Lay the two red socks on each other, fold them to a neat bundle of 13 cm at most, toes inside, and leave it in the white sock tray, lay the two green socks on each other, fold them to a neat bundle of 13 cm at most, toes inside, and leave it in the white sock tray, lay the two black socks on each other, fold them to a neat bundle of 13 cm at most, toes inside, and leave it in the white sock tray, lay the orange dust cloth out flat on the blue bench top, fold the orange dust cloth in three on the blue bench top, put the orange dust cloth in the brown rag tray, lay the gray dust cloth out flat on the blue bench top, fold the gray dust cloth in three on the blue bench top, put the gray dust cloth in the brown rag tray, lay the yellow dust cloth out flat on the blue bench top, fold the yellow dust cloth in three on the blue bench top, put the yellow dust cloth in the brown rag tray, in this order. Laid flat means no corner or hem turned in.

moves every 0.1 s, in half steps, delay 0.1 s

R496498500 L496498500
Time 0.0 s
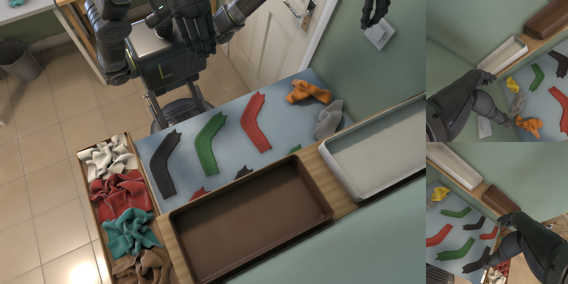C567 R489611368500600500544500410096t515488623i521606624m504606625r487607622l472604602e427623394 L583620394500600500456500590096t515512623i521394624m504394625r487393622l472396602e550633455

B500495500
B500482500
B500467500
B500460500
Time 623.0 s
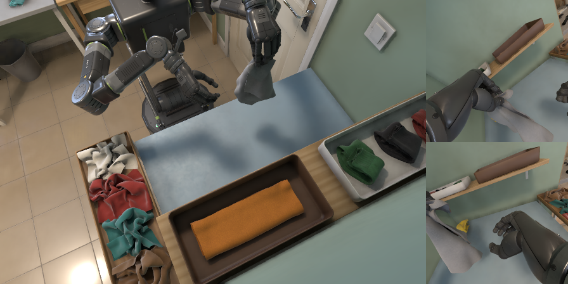C567 R496684378582558504505500400025t515527624i521567625m504568625r488568621l472570609e388690378 L528652381509594467473534590002t516464625i520446627m503449626r487453622l472451609e542677459

R502490500496498498500i500499500m500499500r500499500l500499500
R504482496492496495500t500503500
R509472493489492493500t500500501
R511466491487490489500t500502500i500499500
R511464491485490486500t500499500i500500501
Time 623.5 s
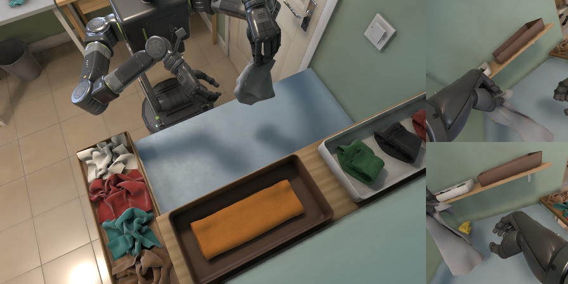C567 R497681378583556504508496400023t515528624i521566625m504567625r488567621l472569609e388690378 L528652381509594467473534590002t516464625i520446627m503449626r487453622l472451609e542677459

R511466491487492487500
R513466493489492487500
R515468494489492487500i500500499
R515470494491492487500
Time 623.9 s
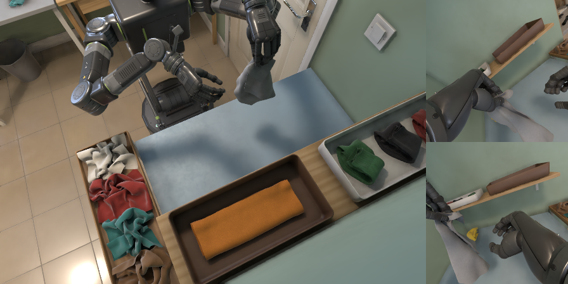C567 R501674375588548505514485402024t515528624i521566626m504567625r488567621l472569609e388691378 L528652381509594467473534590002t516464625i520446627m503449626r487453622l472451609e542677459

R515472494493492487500
R515472496493494487500
R515474496495494487500
R514476498497494490500
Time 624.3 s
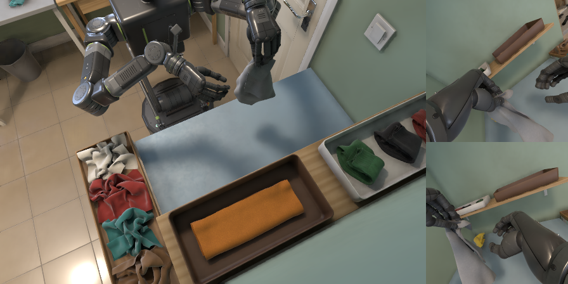C567 R504668374591541508517479404024t515527624i521566625m504567625r488567621l472569609e389692378 L528652381509594467473534590002t516464625i520446627m503449626r487453622l472451609e542677459

R515478496497496490500
R517480496497496490500
R517482496497496492500
R516484498499496494500
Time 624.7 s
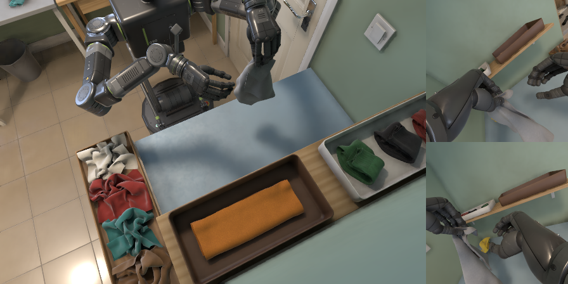C567 R507664373593535510519476405024t515527624i521566625m504567625r488567621l472569609e391693378 L528652381509594467473534590002t516464625i520446627m503449626r487453622l472451609e542677459

R516484500499498494500
R518486500499498494500
R518490500
R518494498500498498500
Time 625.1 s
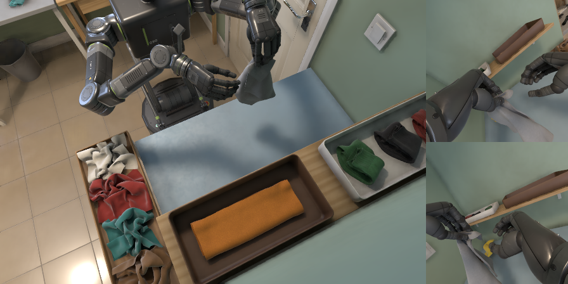C567 R511662372594531511520474405024t515527624i521566625m504567625r488567621l472569609e394693378 L528652381509594467473534590002t516464625i520446627m503449626r487453622l472451609e542677459

R516496500500500498500
R516496500
R518498502
R520498502
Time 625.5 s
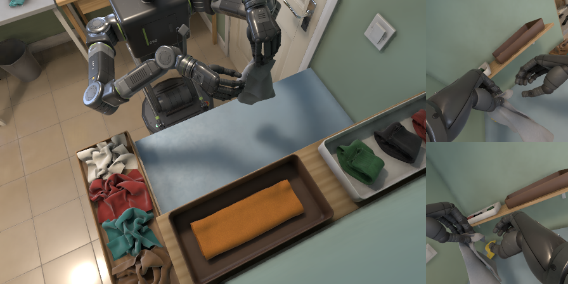C567 R516661372595530512520474406024t515527624i521566625m504567625r488567621l472569609e398693379 L528652381509594467473534590002t516464625i520446627m503449626r487453622l472451609e542677459

R520498504
R520498504
R520498504
R524498505
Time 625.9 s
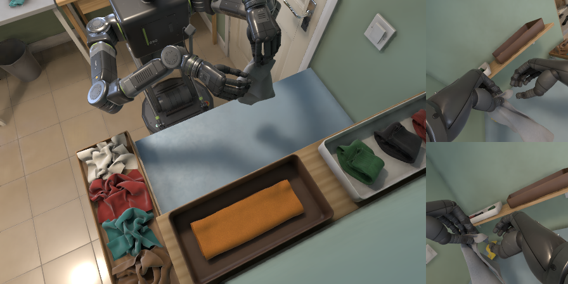C567 R520661372595530512520474406024t515527624i521566625m504567625r488567621l472569609e401692380 L528652381509594467473534590002t516464625i520446627m503449626r487453622l472451609e542677459

R522498504
R523500507
R521502506
R521502506
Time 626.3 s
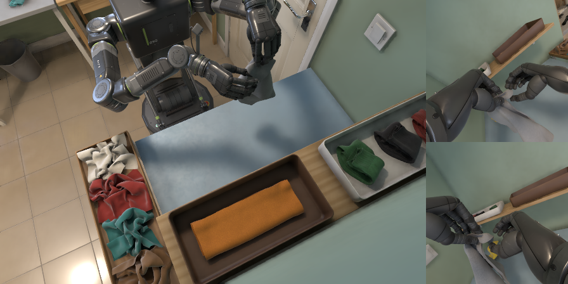C567 R525661373595530512520474406024t515527624i521566625m504567625r488567621l472569609e407692381 L528652381509594467473534590002t516464625i520446627m503449626r487453622l472451609e542677459

R517502506
R513500505
R510500505
hold
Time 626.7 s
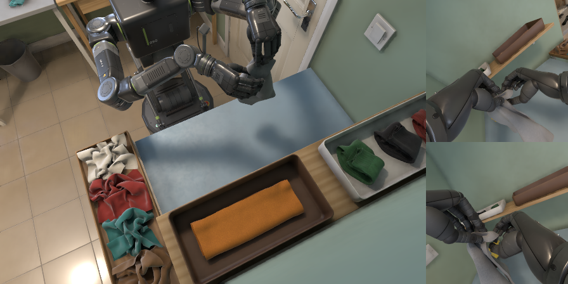C567 R529662374595530512520474406024t515527624i521566625m504567625r488567621l472569609e410692383 L528652381509594467473534590002t516464625i520446627m503449626r487453622l472451609e542677459

R500498502
hold
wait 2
R496494502t500504500i500497500m500495500r500496500l500495500
R494492501
